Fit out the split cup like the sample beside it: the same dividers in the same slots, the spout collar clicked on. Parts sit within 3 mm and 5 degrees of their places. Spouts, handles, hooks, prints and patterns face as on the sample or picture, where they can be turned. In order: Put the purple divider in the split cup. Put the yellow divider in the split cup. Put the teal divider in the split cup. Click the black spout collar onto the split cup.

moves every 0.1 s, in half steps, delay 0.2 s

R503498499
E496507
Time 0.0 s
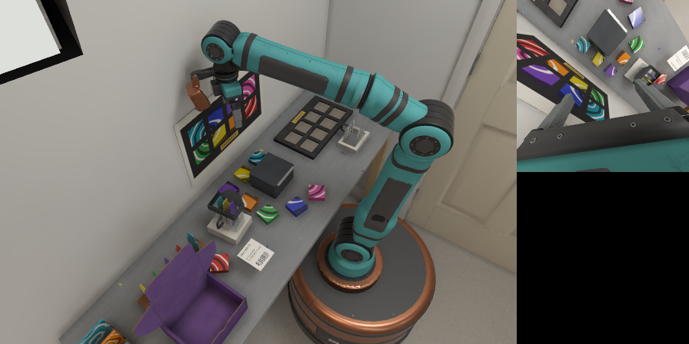C551 R470686457500600500534500406110

E488521
E482532
E483529
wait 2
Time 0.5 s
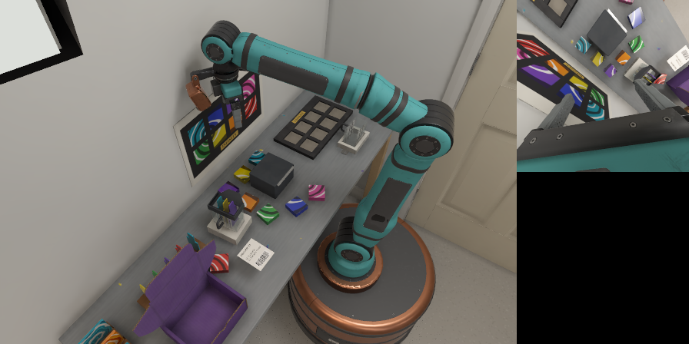C551 R470686457500600500534500406110

hold
hold
hold
hold
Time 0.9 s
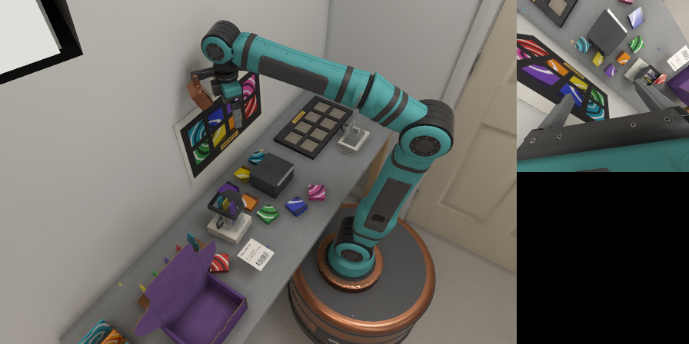C551 R470686457500600500534500406110

hold
B502506500
B505517500
B509532500
B513545500
B516555500
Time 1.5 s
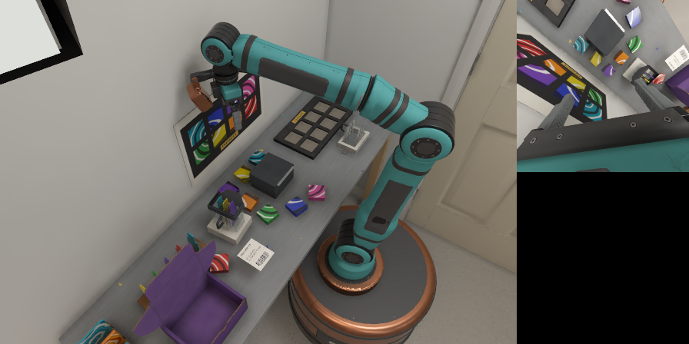C551 R470686454500600500534500406110

B517561501
B517562501
B516558501
B515550500
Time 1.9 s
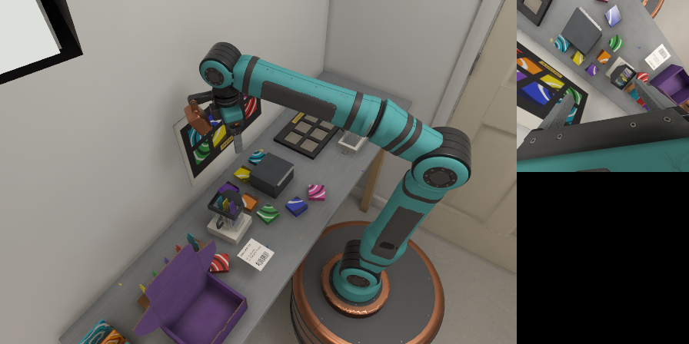C551 R472686430500600500535500406110

B511539500
B507525500
R502498505
hold
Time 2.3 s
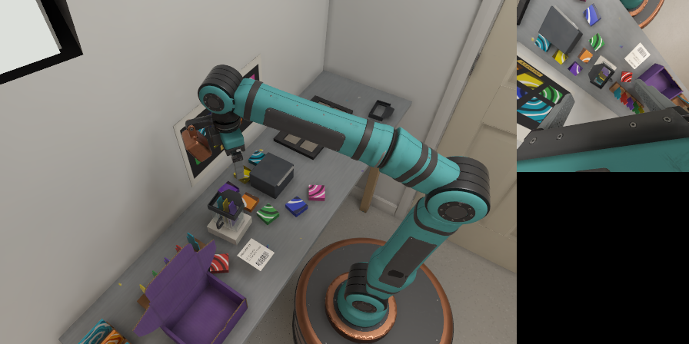C551 R473686409500600500535500406110

hold
hold
hold
R493506491500506500460
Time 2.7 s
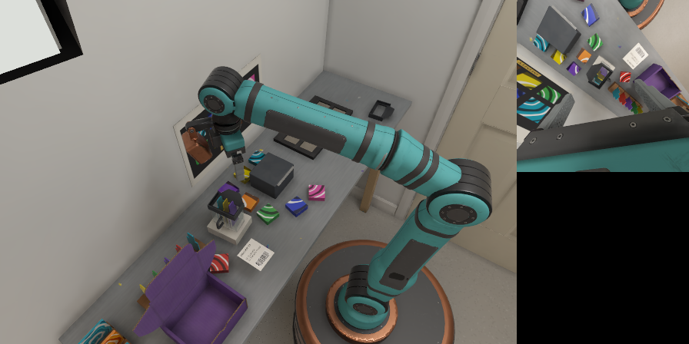C551 R474686409500600500535500406110

R479516482501512498460
R459534466501524498460
R440548452501532496460
R425560439501542496460
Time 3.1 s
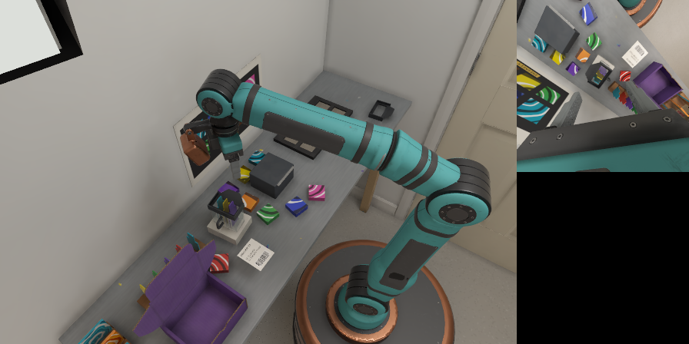C551 R472687407501600500531500405071

R415568430502546494480
R409574424501550494500
R408576423499552494500
R407576421498552494500
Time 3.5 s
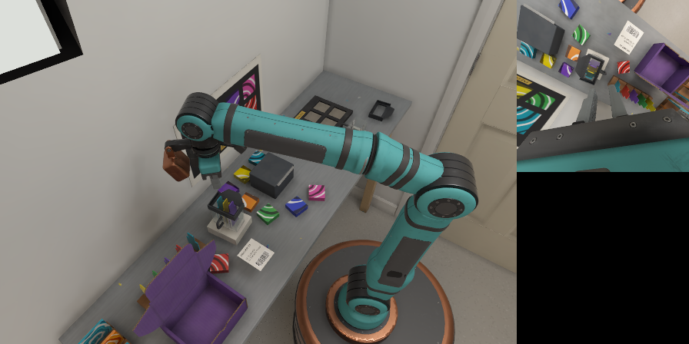C551 R460696399503600501511500401023

R406576422498552494500
R406576420498552494500
R404576421497552496500
R405576420497552497500
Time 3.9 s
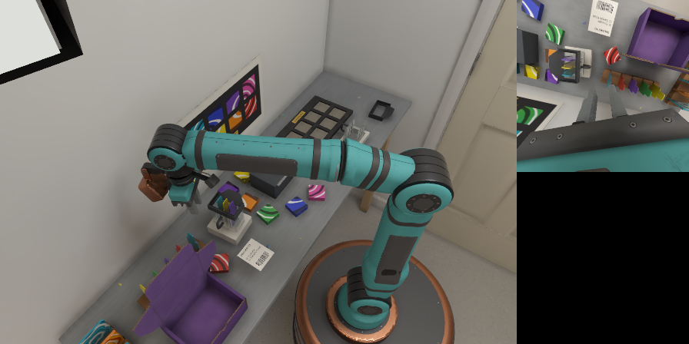C551 R446708387507600499483500401023

R407576423499552496500
R416578427498548494500
R428578436498540495500
R451570454496528497500
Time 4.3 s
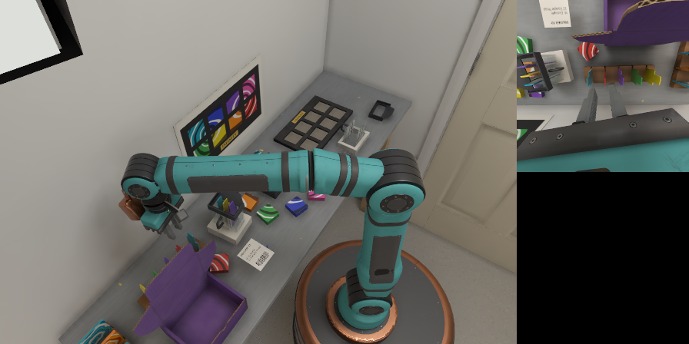C551 R431720375509600496457501410023

R474556472497518499500
R490536485
hold
R500506497
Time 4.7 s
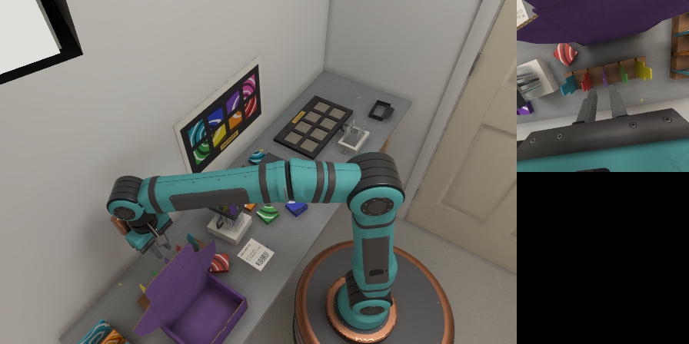C551 R423731368511599493443501418023

hold
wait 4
R504494499
hold
hold
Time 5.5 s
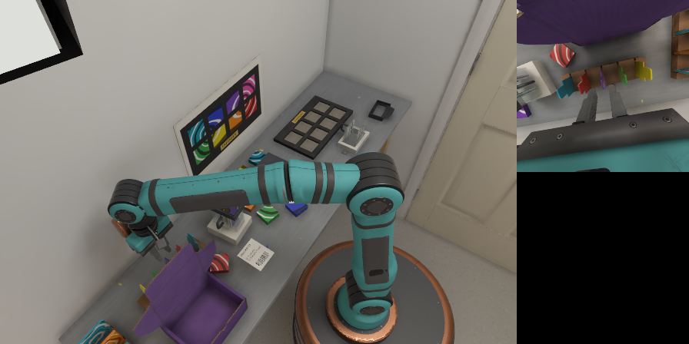C551 R422733367510599493443500418023

R504496499
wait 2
R504514499
R503530498
R505548497
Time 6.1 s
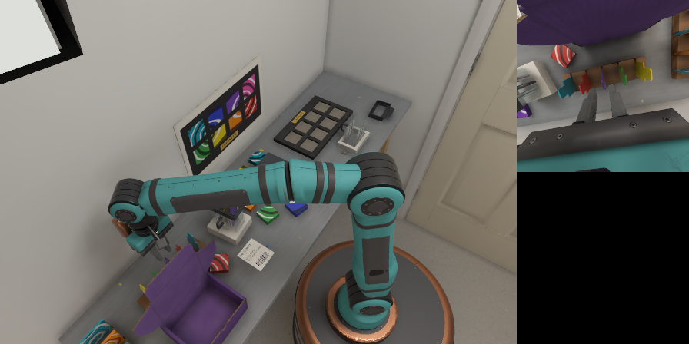C551 R423732368510599493443500418023

R506556495
R508554497
R508548497
R506532498
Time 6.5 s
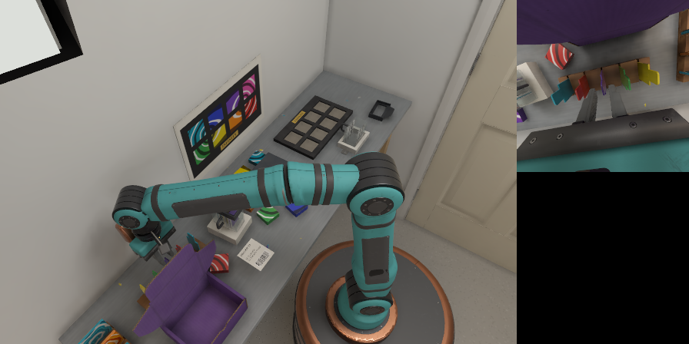C551 R423740367510599493443500418023

hold
hold
R502500499501500502478
R502498499
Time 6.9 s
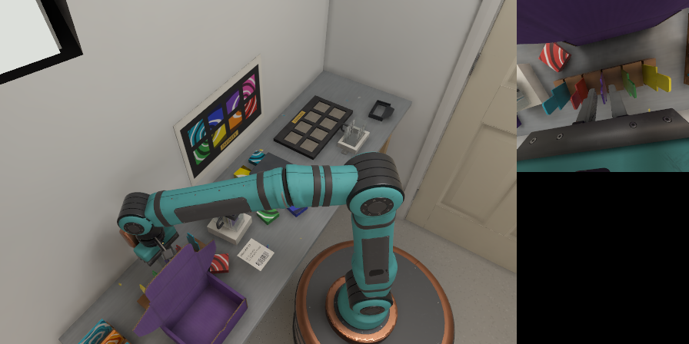C551 R424745367510599493443500418023

hold
hold
hold
hold
R503480500
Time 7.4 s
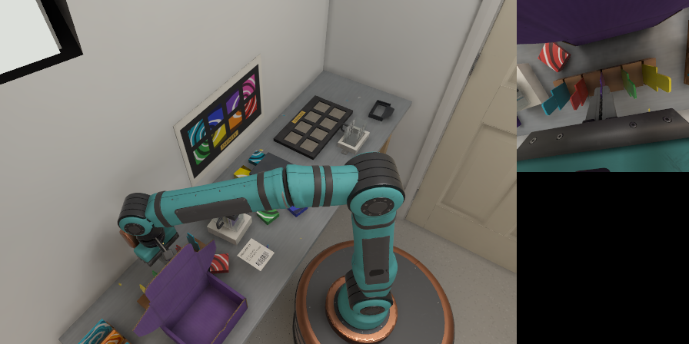C551 R424745367510599493443500418002

R503460500
R502426499
R502398499
R504372499
R507354503
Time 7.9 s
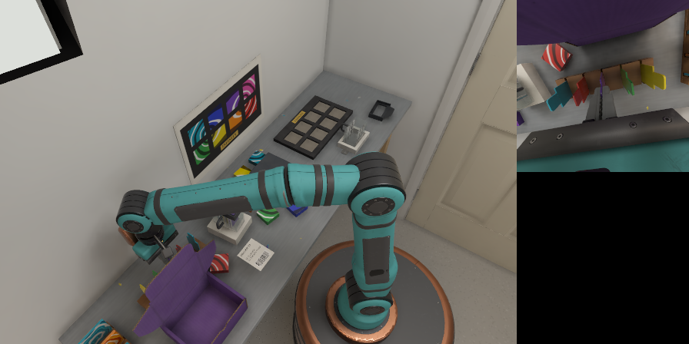C551 R424741367510599493443500418002

R515348511
R528348522
R551364540
R572382559
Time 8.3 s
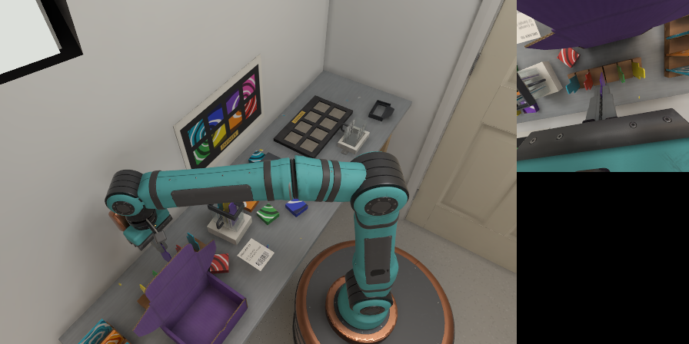C551 R424721367509599493443500418002

R592414577
R607444591
R614474598
R620494601
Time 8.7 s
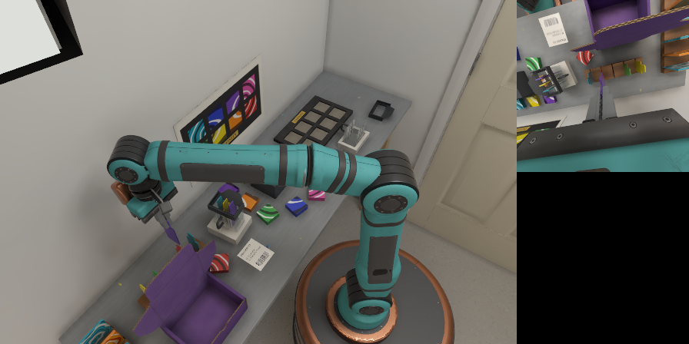C551 R433702375509599493443500418002

R620508601
R620514601
R620516601
R621518603
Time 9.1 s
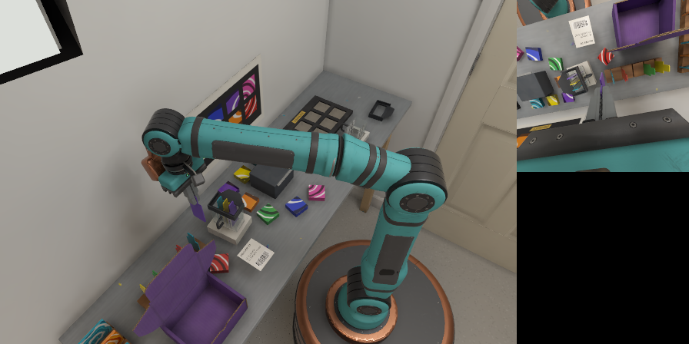C551 R450699390509599493443499418002

R621518603
R621518603
R621518603
R621518603
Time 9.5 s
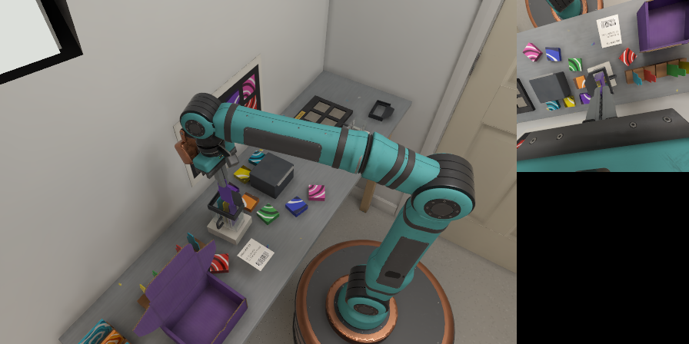C551 R468702406509599493443499418002

R621518603
R621518603
R619518604
R620518606
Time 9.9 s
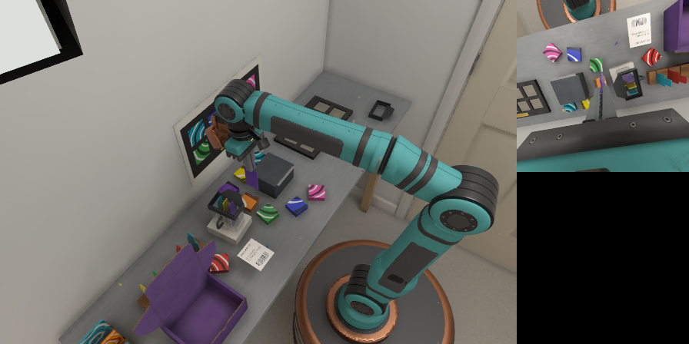C551 R486705421509599493442499418002

R620518606
R622518604
R619518604
R620518606502500499500
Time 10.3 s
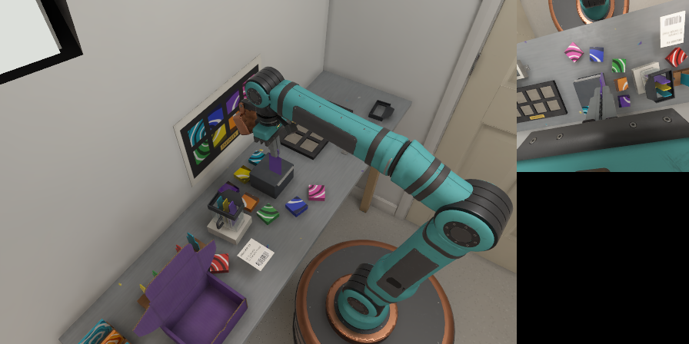C551 R504708437509599493442499418002

R620518606
R622518604
R622518604
R621518605
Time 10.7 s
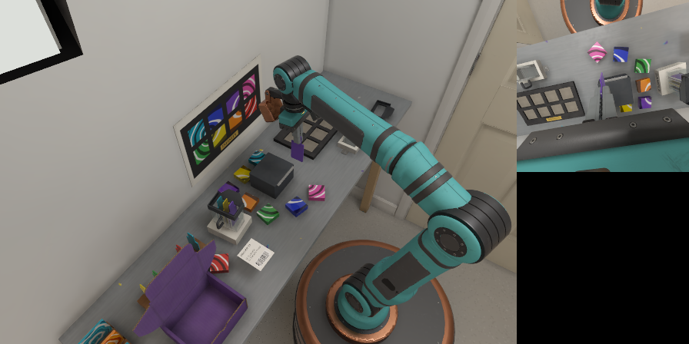C551 R522711453509599493442499418002

R622518607
R622518607
R622518607
R621518605
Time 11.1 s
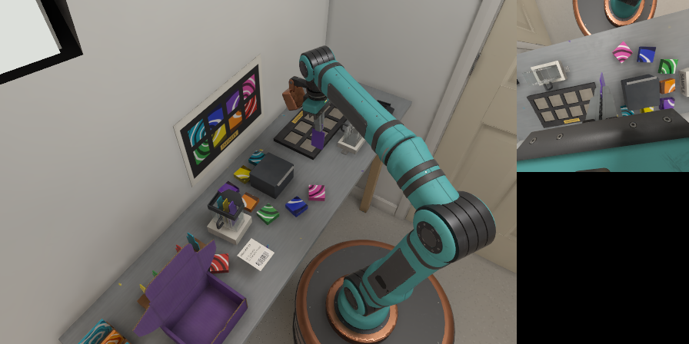C551 R539714468509599493442499418002

R622518604
R619520604
R610520594
R593524581
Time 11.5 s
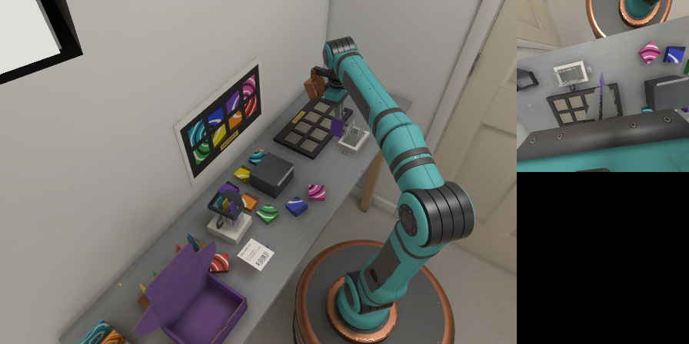C551 R557716484509599493442499418002

R568528557
R543530536
R522526516
hold
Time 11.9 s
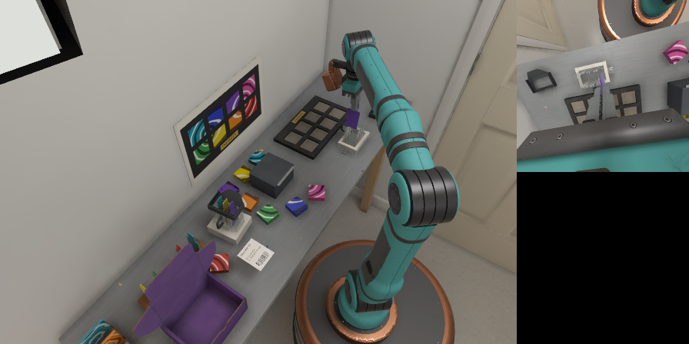C551 R572720497509599493442499418002

hold
hold
hold
hold
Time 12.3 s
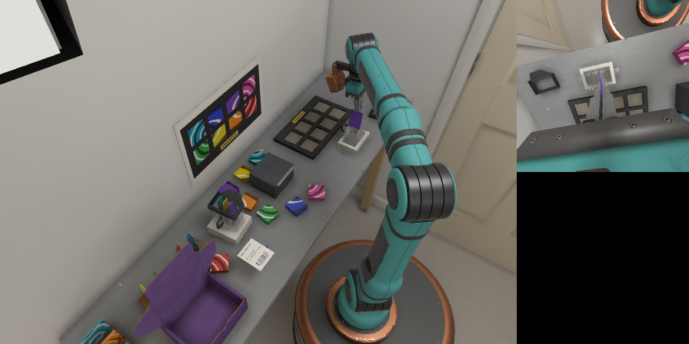C551 R575723499510599493442500418002

hold
R501506502500502500500
R501514502
R501524502
R503532500
R502544499
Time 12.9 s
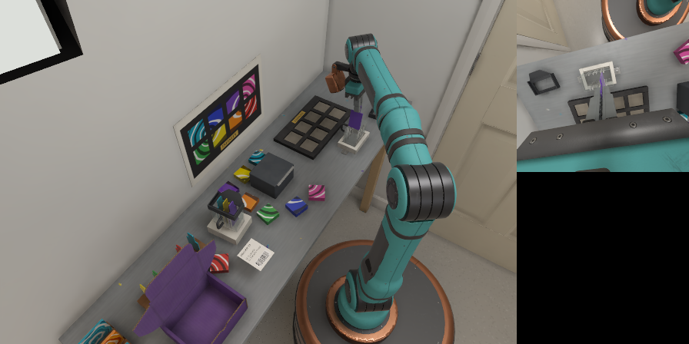C551 R575725500510599493442500419002

R502558499
R502574499
R502584499
R502578499
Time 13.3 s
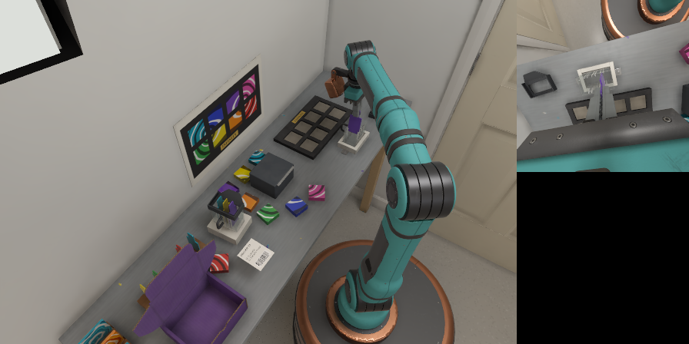C551 R575731500510599493442500419002

R502566499
R502550499
R502538499
R502524499
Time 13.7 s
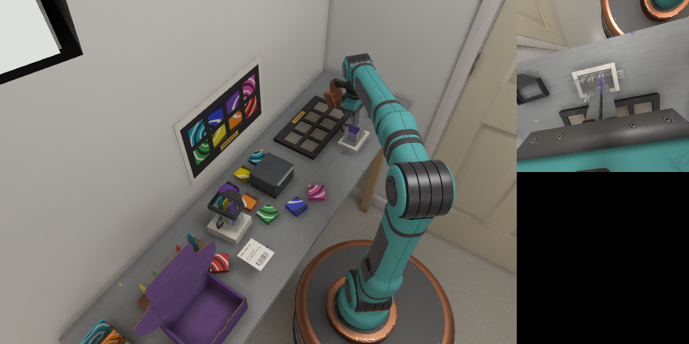C551 R575742500510599493442500419002

hold
hold
hold
R502498499
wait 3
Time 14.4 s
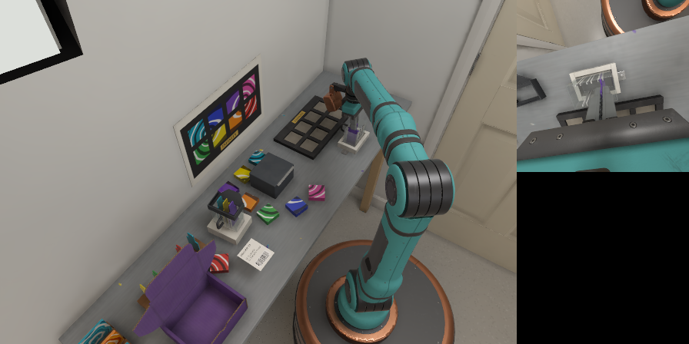C551 R575746500510599493442500419002

R502498499500500500510
R502498499500500500507
hold
hold
R502494499
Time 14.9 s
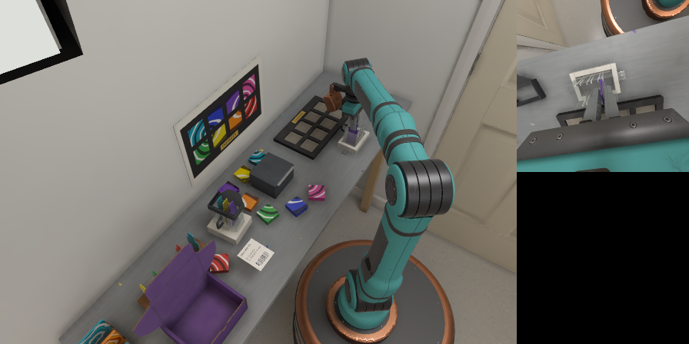C551 R575746500510599493442500419008

R502480499
R502458499
R500424497
R492400489
R474392475
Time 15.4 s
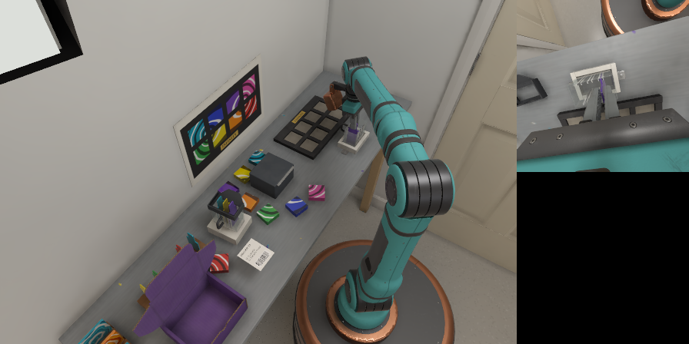C551 R575744500510599493442500419008

R450406452500500500514
R425434428
R405462411
R393484398
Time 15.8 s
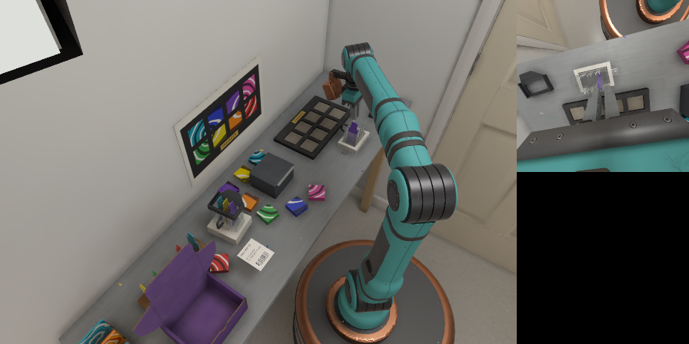C551 R571729497510599493442500419009

R386494392
R384498389
R384502389
R384502389
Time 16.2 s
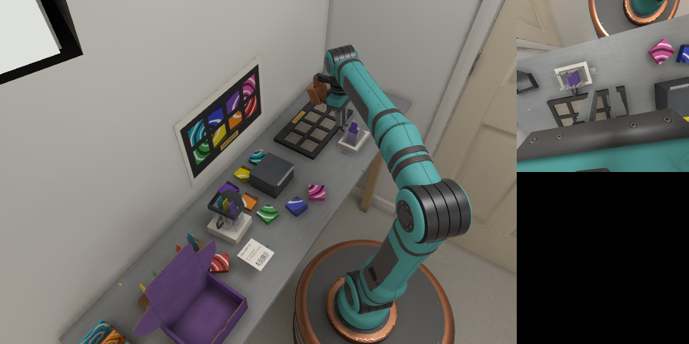C551 R556724483510599493442500419022

R384502389
R382502390498500501500
R382502390
R382502390
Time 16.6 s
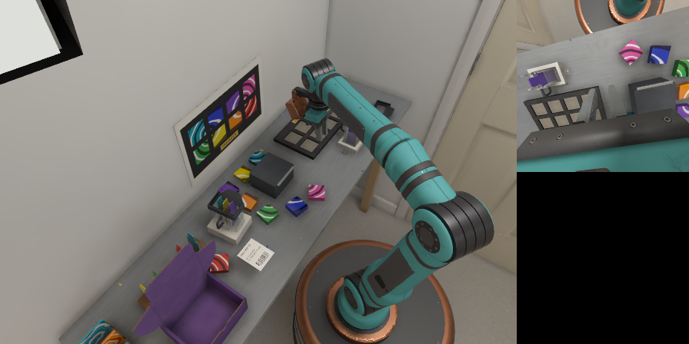C551 R538725467511599493442501419022

R383502390
R383502390
R383502390498500501500
R383502390
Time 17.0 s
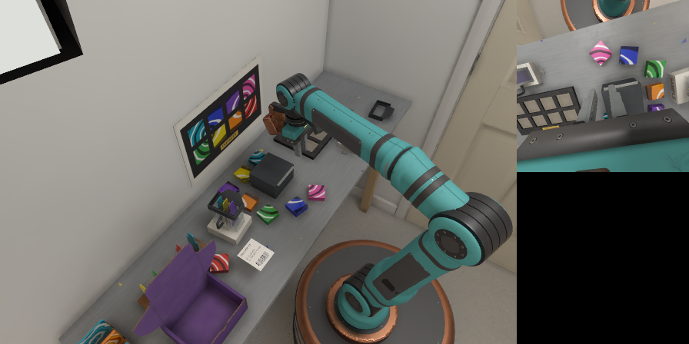C551 R520725450511599493442501418022

R383502390
R383502390
R383502390
R381502391
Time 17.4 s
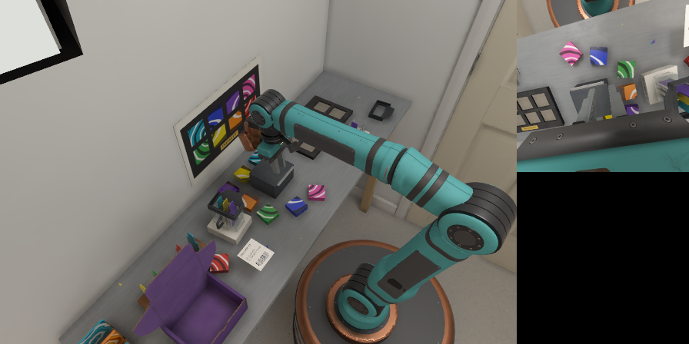C551 R502725434511599493442501418022

R381500391
R381500391
R380502389
R380502389497500500500
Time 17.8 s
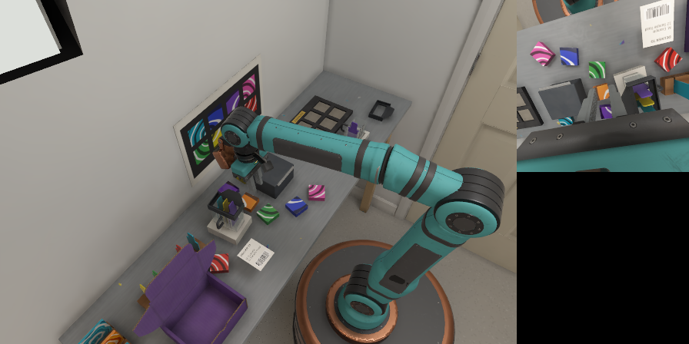C551 R484726417511599493442501418022

R380502389
R380502389
R381502391
R381502391
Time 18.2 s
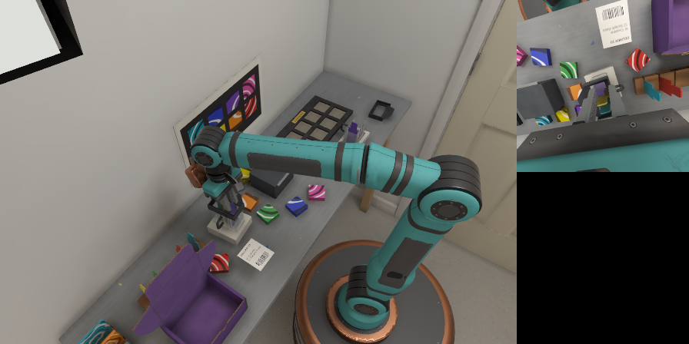C551 R466726401512599493442501418022

R382502391
R382502388
R382502388
R380502389
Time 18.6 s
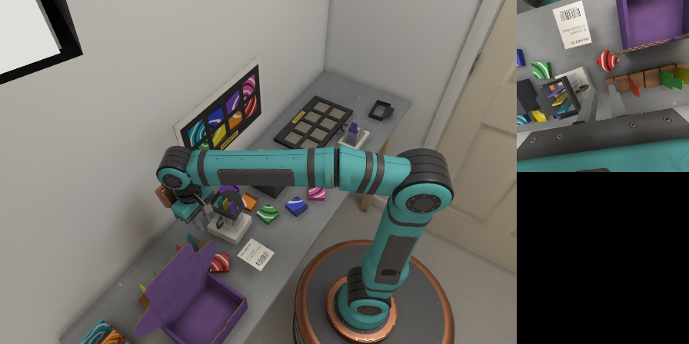C551 R448726385512599493443501418022

R380502389
R380502389
R385506393
R397512402497500500500
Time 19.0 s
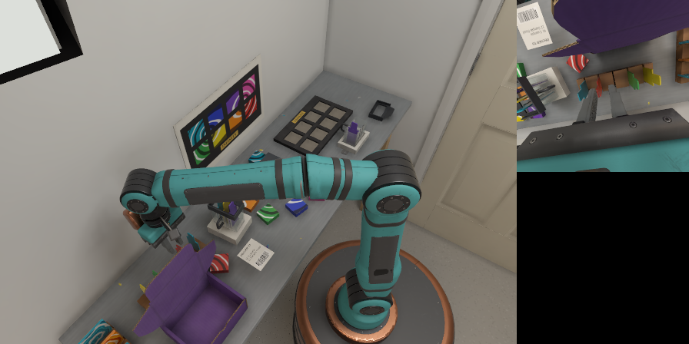C551 R430727368512599493442501418022

R416522418
R443530442
R470532465
R487522482
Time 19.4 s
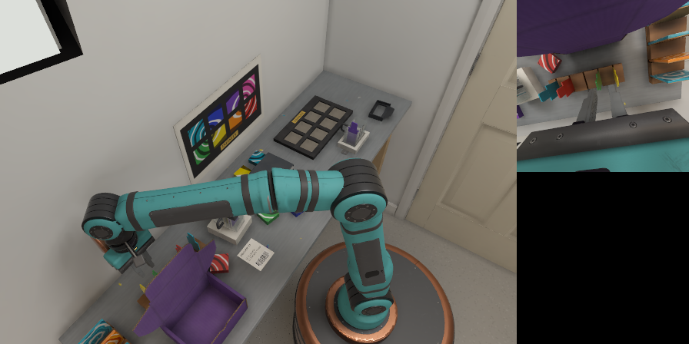C551 R413728353512599492442501418022

hold
R500502497
hold
hold
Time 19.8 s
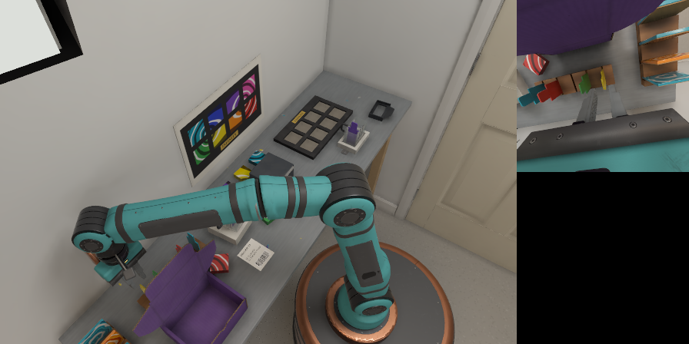C551 R409733348512599492442500418022

R504512499
R506530498
R509546496
R511554495
R511552495
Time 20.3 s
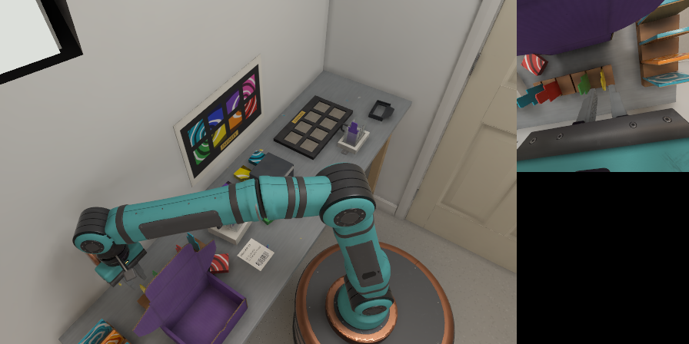C551 R409734348512599491442500418022

R509546496
R506532498
hold
hold
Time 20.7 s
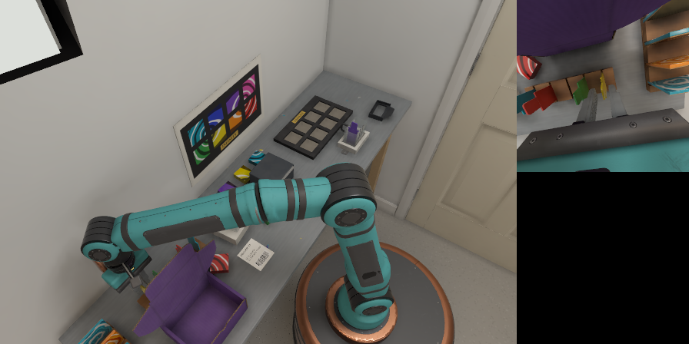C551 R410743347512599491442500418022

R502498499501500502478
hold
hold
hold
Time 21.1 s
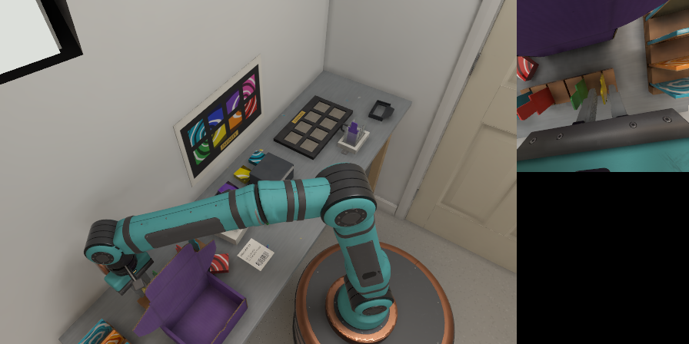C551 R410745347512599491442500418021

hold
hold
R503482500
R503462500
R503428500
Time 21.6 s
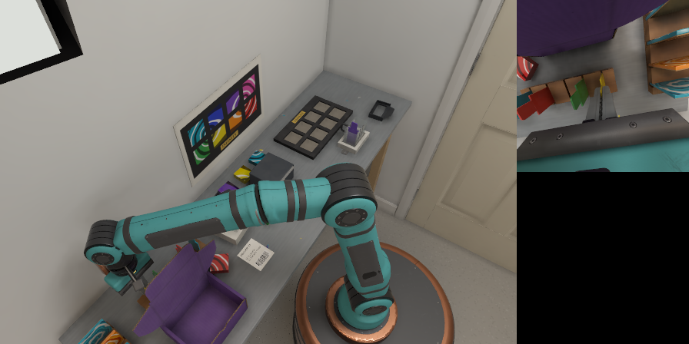C551 R410745347512599492442500418002

R502398499
R503372500
R506356501
R514348509
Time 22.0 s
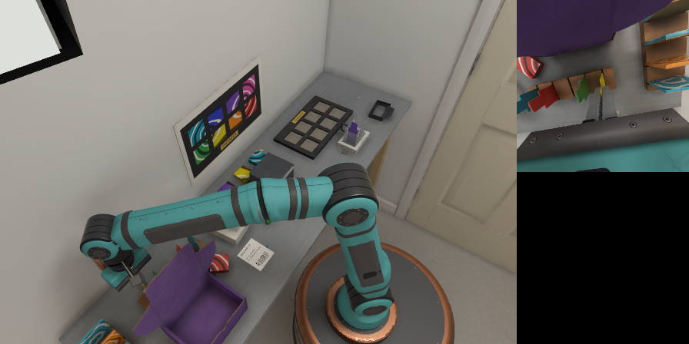C551 R410737347512599492442500418002

R528350522
R547362540
R566378561
R586406578
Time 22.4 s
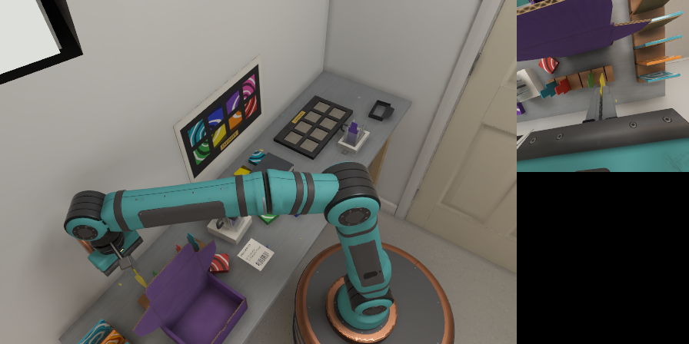C551 R411715348511599492442500418002

R600434590
R609464599
R614486603
R616498606
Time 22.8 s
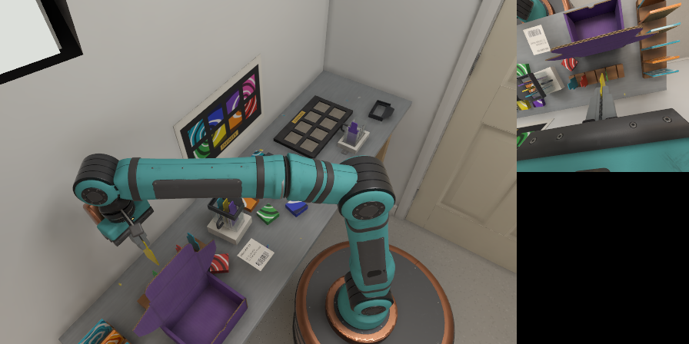C551 R422699359511599491442500418002

R616506606
R617508608
R618508605
R619508606
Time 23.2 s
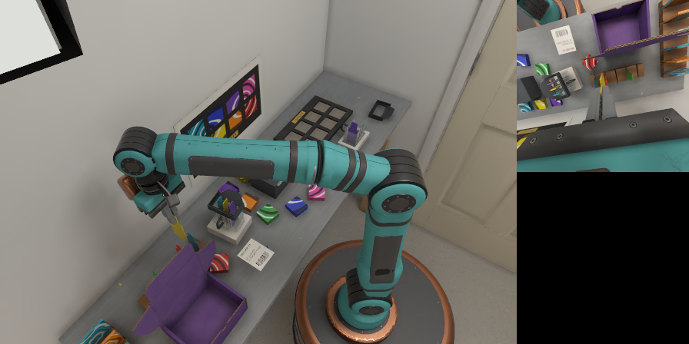C551 R439698375511599491442499418002

R618508605
R616510606
R616510606
R616508606
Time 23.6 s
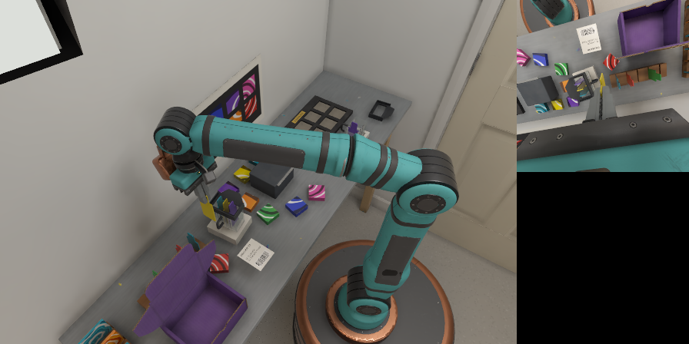C551 R457700391511599491442499418002

R618508607
R618508607
R618508607
R618508607
